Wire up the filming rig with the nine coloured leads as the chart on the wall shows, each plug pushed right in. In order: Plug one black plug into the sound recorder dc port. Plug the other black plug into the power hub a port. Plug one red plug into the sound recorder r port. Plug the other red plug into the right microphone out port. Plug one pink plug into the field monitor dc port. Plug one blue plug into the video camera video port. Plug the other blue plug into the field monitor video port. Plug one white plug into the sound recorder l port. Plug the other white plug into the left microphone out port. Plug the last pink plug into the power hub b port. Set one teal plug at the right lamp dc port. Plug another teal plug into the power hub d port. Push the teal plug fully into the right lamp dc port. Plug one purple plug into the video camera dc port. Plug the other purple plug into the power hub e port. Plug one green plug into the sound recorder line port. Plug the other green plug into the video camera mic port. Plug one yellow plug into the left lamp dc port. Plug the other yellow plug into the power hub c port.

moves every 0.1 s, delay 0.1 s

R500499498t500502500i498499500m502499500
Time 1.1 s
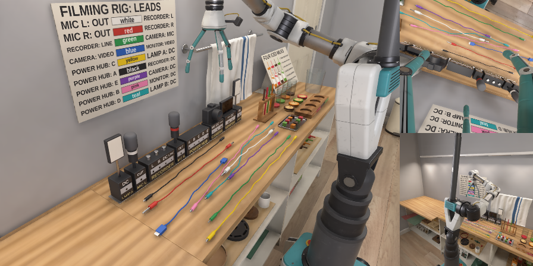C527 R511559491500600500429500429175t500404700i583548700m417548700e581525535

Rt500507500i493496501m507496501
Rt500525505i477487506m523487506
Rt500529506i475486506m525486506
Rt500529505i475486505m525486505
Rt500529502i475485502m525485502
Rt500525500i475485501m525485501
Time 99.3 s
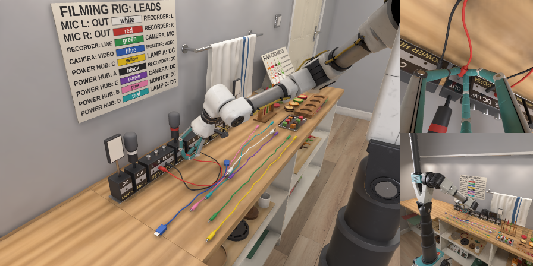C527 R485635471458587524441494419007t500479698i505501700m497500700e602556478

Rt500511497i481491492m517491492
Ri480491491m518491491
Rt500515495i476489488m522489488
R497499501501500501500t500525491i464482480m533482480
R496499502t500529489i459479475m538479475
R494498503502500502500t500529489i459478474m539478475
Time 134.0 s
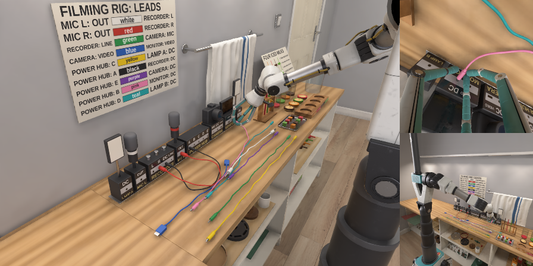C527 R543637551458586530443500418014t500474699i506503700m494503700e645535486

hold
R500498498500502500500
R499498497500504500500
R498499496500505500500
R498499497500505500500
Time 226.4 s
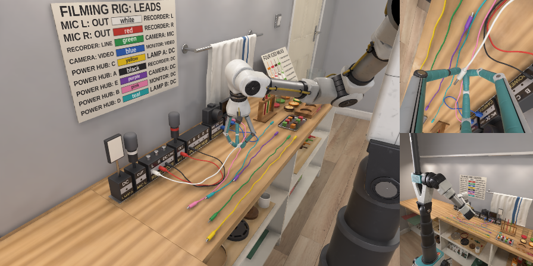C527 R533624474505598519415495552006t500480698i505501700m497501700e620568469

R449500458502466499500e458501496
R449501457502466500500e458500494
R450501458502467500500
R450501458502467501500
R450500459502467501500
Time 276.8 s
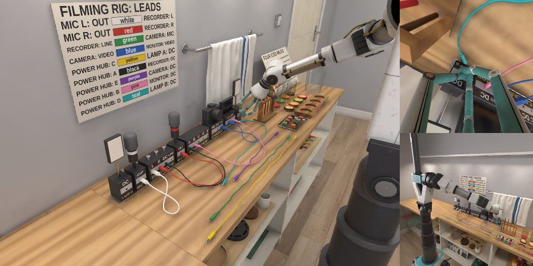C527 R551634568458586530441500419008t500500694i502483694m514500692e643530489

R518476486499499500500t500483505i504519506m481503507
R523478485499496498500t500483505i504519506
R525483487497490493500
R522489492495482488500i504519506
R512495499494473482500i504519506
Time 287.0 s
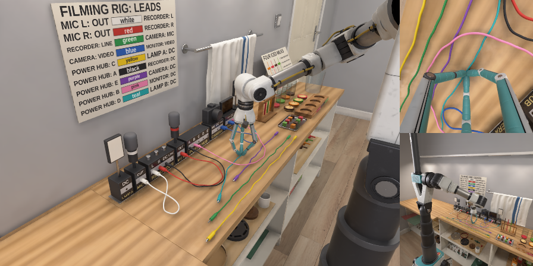C527 R540644489500600501419499559001t500494699i506504699m494504700e625536490

R492490486i499498500
R496480493i499499500
R499471497i499500500
R500471498
R500476498
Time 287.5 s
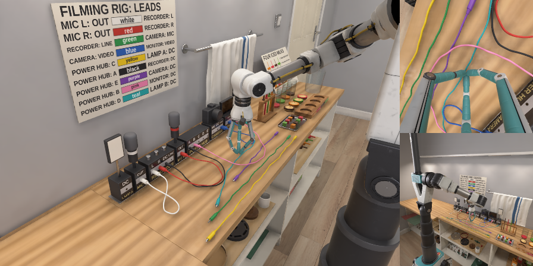C527 R538637485500600501418499558001t500493700i506503700m494503700e625535491

R500486499
hold
hold
hold
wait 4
R499494495500494500500
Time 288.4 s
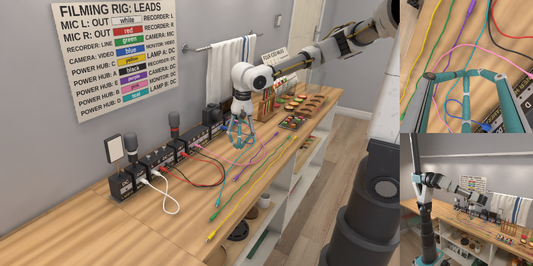C527 R538632486500600501418499558001t500493700i506503700m494503700e626533492

R498488490500487500500
R496481484500476500500
R494478479500468499500
R493482475500462499500e491492504
R492489472500459499500
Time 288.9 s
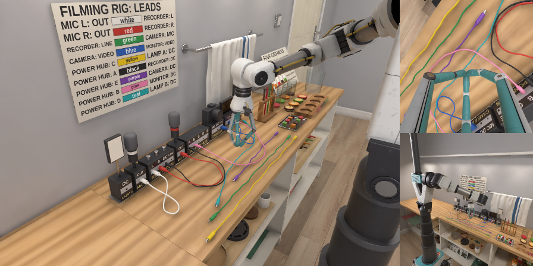C527 R537627481500600501406499535001t500493700i506503700m494503700e625531493

R492495471500457500500
R492498471500456500500
R492500470500455499500
R491501470500455499500
R491501470500455500500
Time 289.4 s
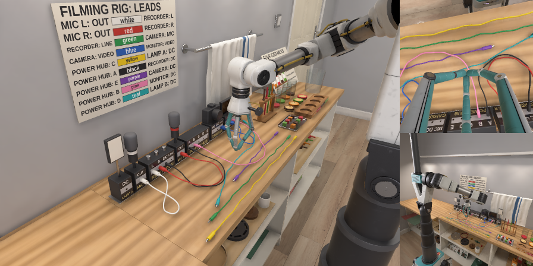C527 R533625467500600501408500462001t500493700i506503700m494503700e617531493

R491500471500456500500e483499500
R492500470500456500500e482498500
R492500470500456500500
R492501470500455499500
R492501470500455499500
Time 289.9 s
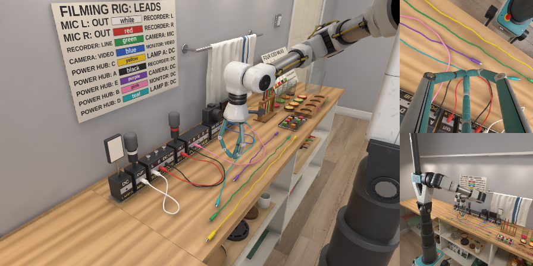C527 R529625455500600501448501414001t500493700i506503700m494503700e609532493

R491500470500455500500
R491500470500456500500
R492500471500456500500
R492501470500455500500e476495497
R492501470500455500500
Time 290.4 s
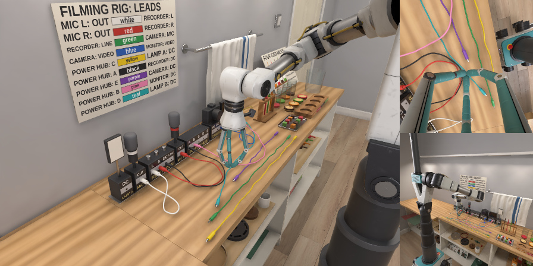C527 R525626441500600501523501403001t500493700i506503700m494503700e596532490

R491500470500455500500
R492501470500456499500
R492503470500457499500
R491508469500459499500
R491513468500463500500
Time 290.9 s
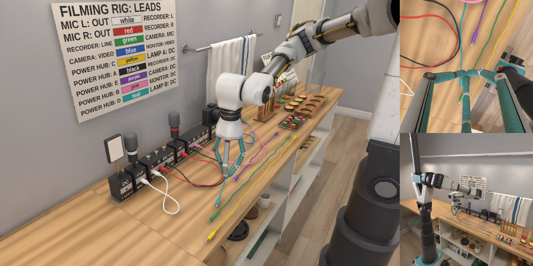C527 R521627428500600501581500441001t500493700i506503700m494503700e583531487

R492515472500470500500
R494513478500479500500
R497507487500488500500
R499503494
hold
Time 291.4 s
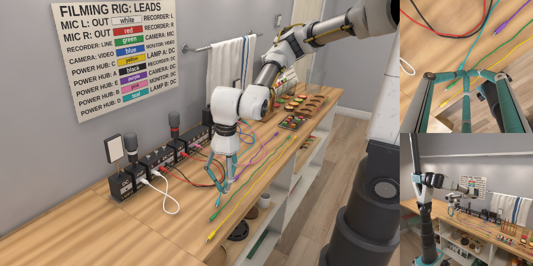C527 R518633418501600501597500475001t500493700i506503700m494503700e575533482

hold
hold
Rt500491500
hold
Rt500490500
Rt500490500
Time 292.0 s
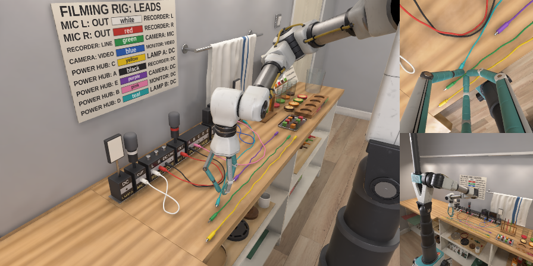C527 R518633418500600501597500475006t500486700i506503700m494503700e575533482

Rt500492500
hold
hold
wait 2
R500504499500500501500
R499510500499500501500
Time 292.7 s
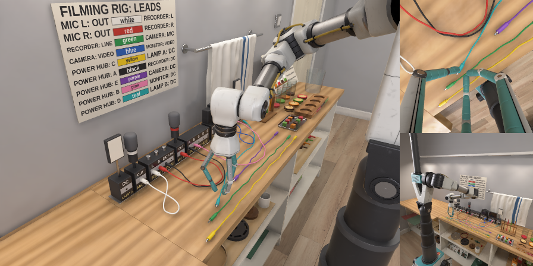C527 R518633418500600501597500475012t500476700i506503700m494503700e575533482

R499517501
R497520501499501501500
R498520500
R499518499
R500513499
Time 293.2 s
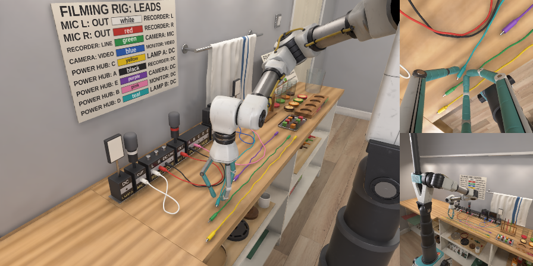C527 R517641419499600499597500474012t500476700i506503700m494503700e576538481

R500509499
hold
R501503499
hold
Ri499499500
Rm500500501
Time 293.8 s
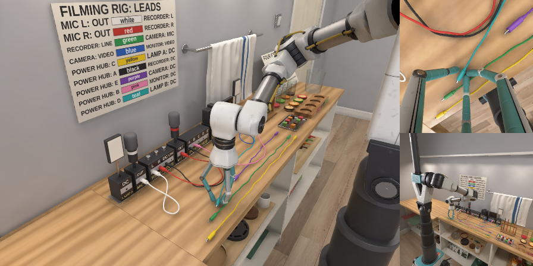C527 R517644419499600499597501474012t500476700i506503699m494503699e576539480

Rt500503500i498499500m502499500
Rt500505500i496498500m504498500
Rt500505500
Rt500505500
R500503500t500501500
Rt500506498i492496497m508496497
Rt500512496i485492493m516491493
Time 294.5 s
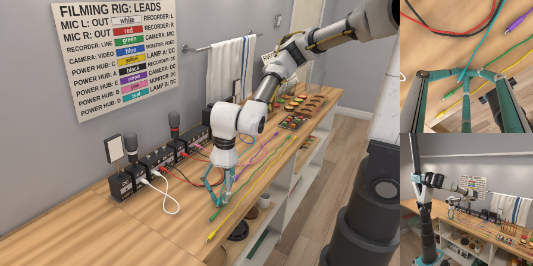C527 R517644419499600499597501474008t500481700i505503700m495503700e576539480

R501500500t500517494i479488489m521488489
R501495500
R501485500m521488490
R500475499
R500472499
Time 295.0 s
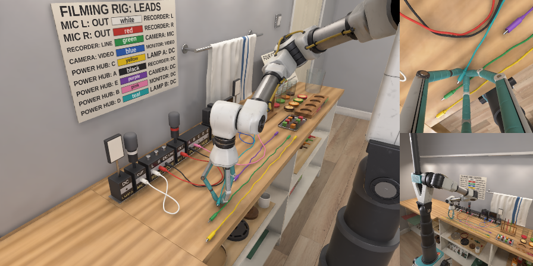C527 R517642419499600499597501474004t500484698i504502699m496502699e577538481

R500476498
R501485498
hold
R500497499
hold
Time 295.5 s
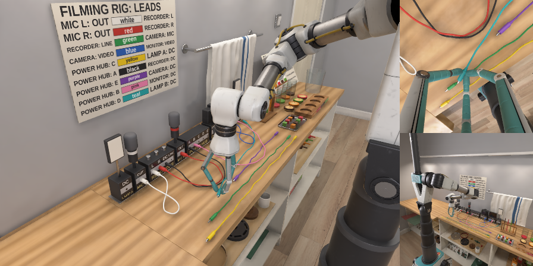C527 R517634419499600499597501474004t500484698i504502699m497502699e577534483

hold
R498499495
R496499490
R493499482
R490499478
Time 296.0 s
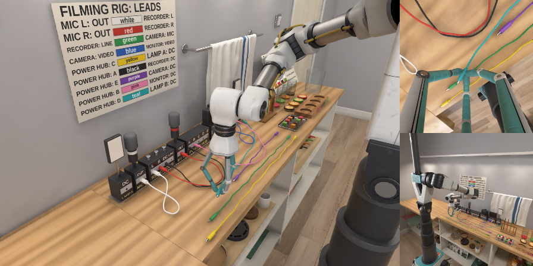C527 R516633417499600499597501474004t500484698i504502699m497502699e574534481

R489499475
R489499475
R491499478
R493499484
R496499491
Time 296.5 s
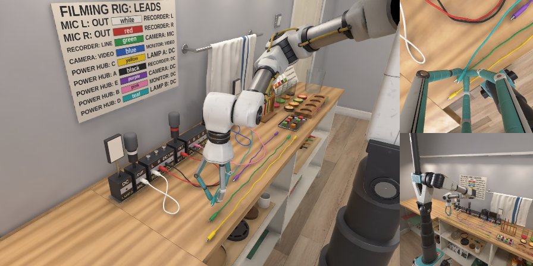C527 R511633408499600499597501474004t500484698i504502699m497502699e567536476

hold
hold
hold
hold
hold
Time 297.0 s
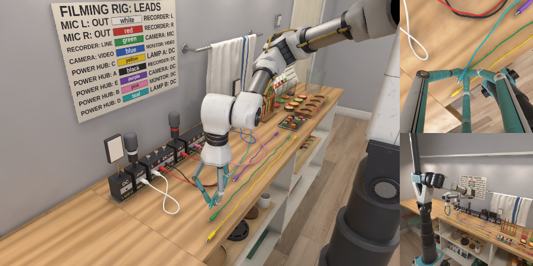C527 R510633406499600499597501474004t500484698i504502699m497502699e566537475

hold
R500500499
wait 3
R501493503500503500500
R501486508499507500500
R501477516498514501500
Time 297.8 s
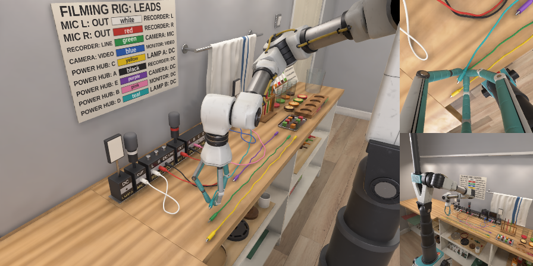C527 R510633406499600499596501473004t500484698i504502699m497502699e566537475

R502474523497519501500
R503479536496526502500
R503488548495531502500e544489526
R504496558495536503500
R504499563495538504500
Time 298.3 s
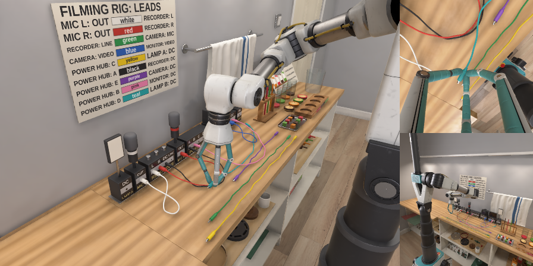C527 R511625419496600495583501444004t500484698i504502699m497502699e579532484

R505501564496539505500
R505502564497539505500
R504501564498539506500
R504502563498539506500
R504501563499539507500
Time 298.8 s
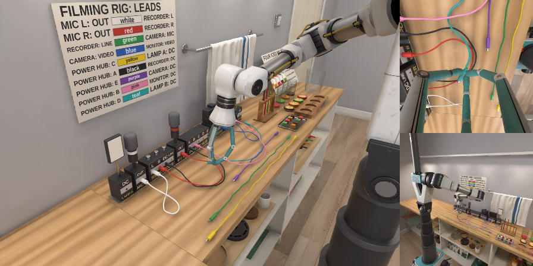C527 R512625449485599494535500406004t500484698i504502699m497502699e602531492

R504502562500540507500
R504501562501540507500
R503502560501539506500
R503506555502535505500e514501500
R503511548502530505500
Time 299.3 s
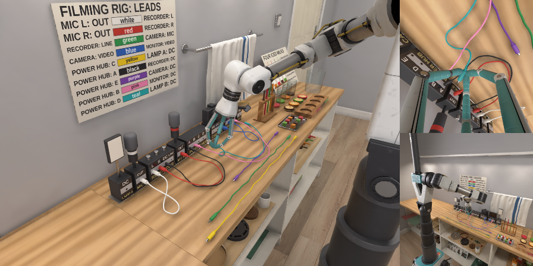C527 R513626478474596506473499404004t500484698i504502699m497502699e617531493

R501517539503523504500
R499520531502517503500
R494520522501510501500
R490516516501506501500
R490512510
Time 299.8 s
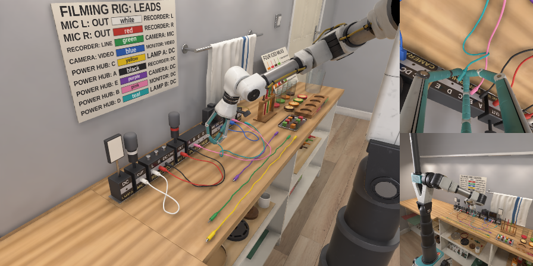C527 R513634497474595517442499419004t500484698i504502699m496502699e618534492

R491508506
R495504503
hold
hold
hold
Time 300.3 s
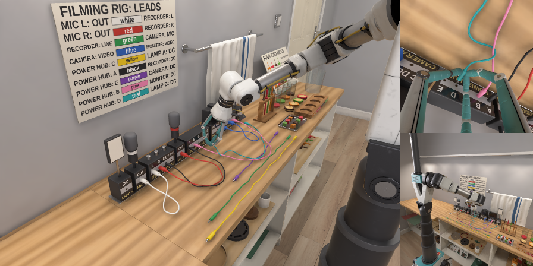C527 R509638501474595519440499420004t500484698i504502699m496502699e614537491

hold
hold
hold
R499498500502498502500
R497498501503497503500
R496498501503497504500
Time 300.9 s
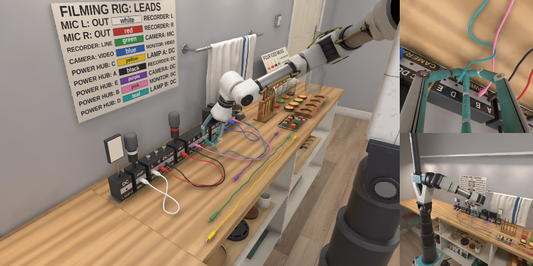C527 R509638501472594519441499420004t500484698i504502699m496502699e614537491

R495498501502498503500
R496498501
R497499501
hold
hold
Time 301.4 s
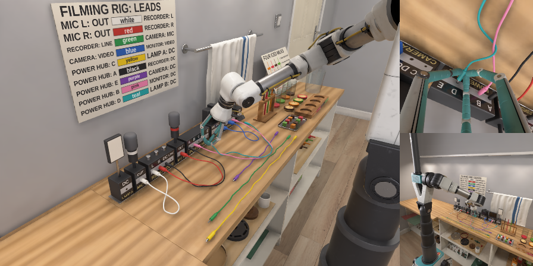C527 R507638502469593521443499418004t500484698i504502699m497502699e615537491

hold
R499497499
R499497499500500499500
R498496499499501498500
R498495500498501497500
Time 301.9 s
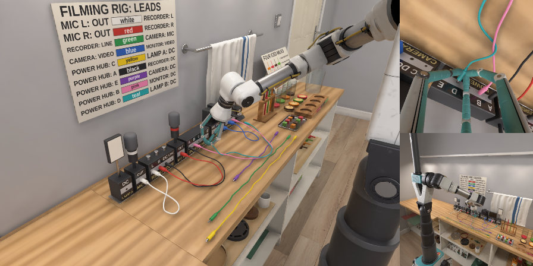C527 R507637502470593520442499418004t500484698i504502699m497502699e615537491

R498494500
R498494501500501499500
R499495500i479489490
hold
R499496500
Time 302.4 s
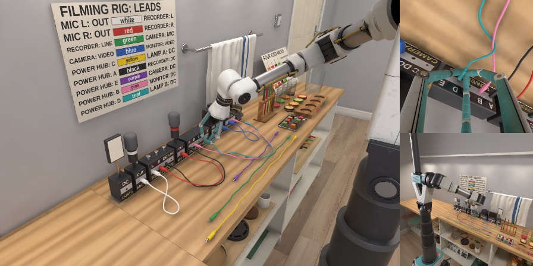C527 R507636502472594519441499419004t500484698i505502699m497501699e613537491

R499497500
hold
hold
Rt500494500i501502501m497502501
Rt500495499
hold
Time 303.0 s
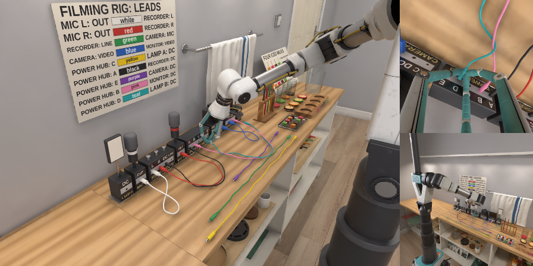C527 R506636502472594520441499419006t500482698i506502700m496502699e613536491

Rt500493500
Rt500495501m499501500
hold
Rm499501499
hold
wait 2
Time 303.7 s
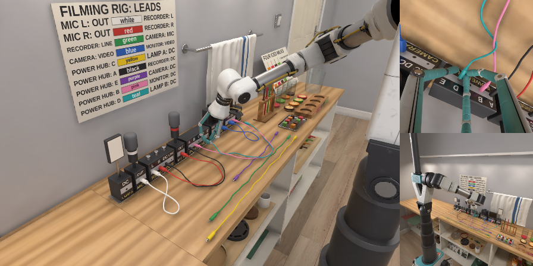C527 R506636503472594520441499419014t500474698i506504700m494503699e613536491

R500499498501500502500m500501501
R500500497502500504500m500500502
R502502495505501507500m501499501
R504503493508502510500m501499500
R504503493508502511500i499499499
R504502495507501509500t500500501
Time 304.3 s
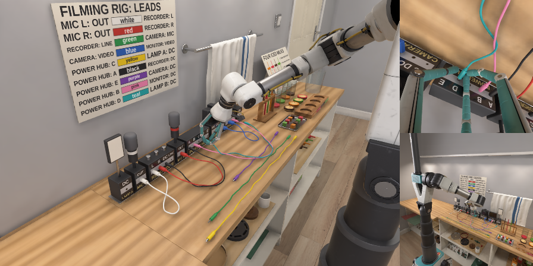C527 R506637502464589526440499420014t500474698i506504700m494503700e619540489

Rt500499501
hold
R500499498501500501500
hold
hold
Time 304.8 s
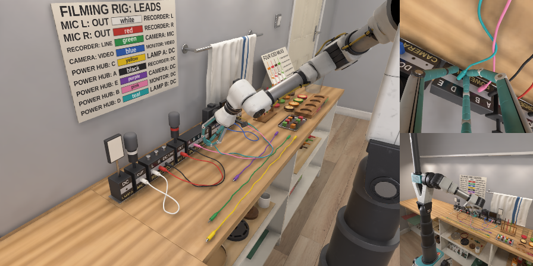C527 R507637501459586531440500420014t500474699i506503699m494503700e621542488

hold
R499498498500503500500
R499498497500505500500
R498498497500506500500
R498498497500506500500
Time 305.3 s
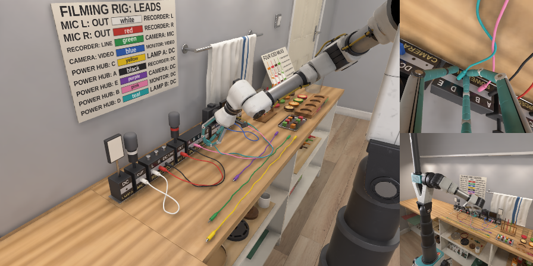C527 R507637501460586532437499423014t500473699i506503699m494503700e620543488

hold
hold
hold
R499498498500503500500
R499498497500505500500
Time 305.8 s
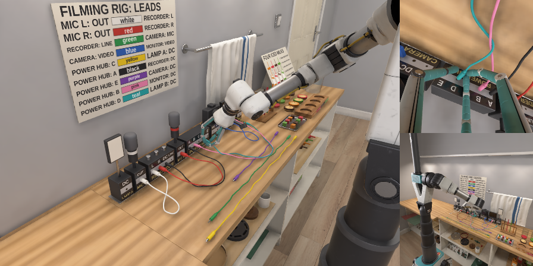C527 R506637501461586534433499426014t500473699i506503699m494503700e619544487

R498497497500506500500
R498497497500506500500
hold
R500499498
hold
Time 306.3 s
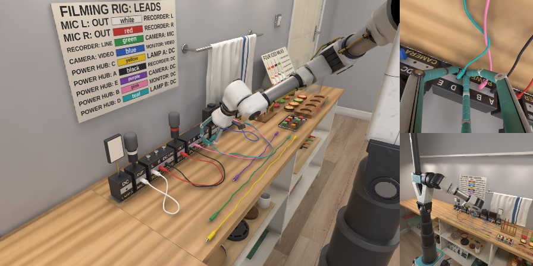C527 R506636500464586537428499431014t500473699i506503699m494503700e617545487

hold
Rt500505500i496498500m504498499
R501499499
R501499500t500505500
R502499501t500505500
Rt500505500
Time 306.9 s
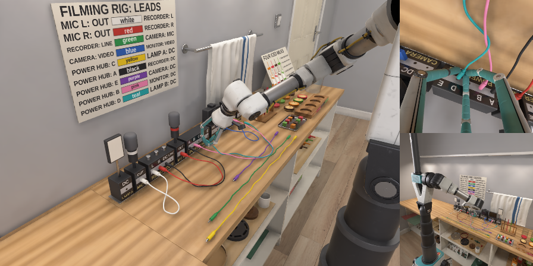C527 R506636500464586537427499431009t500479699i505502700m495502700e617545487

R502499500500499500500t500505500
R502498501501495500500t500505498i491495496m509496496
R503497502501490500500t500510496i483491492m516491492e509488506
R504497504500487500500t500515494i477487488m522487489
R503496504500487500500m522488489
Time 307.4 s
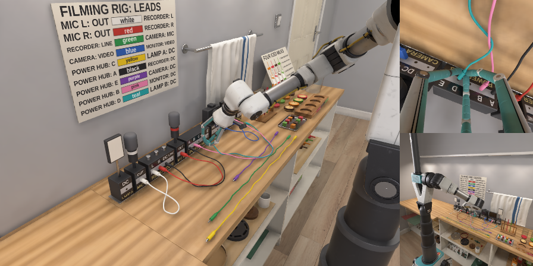C527 R507636501461586534433500426005t500483699i504502700m496502699e620542488

R501497503500491500500
hold
R498498501
hold
hold
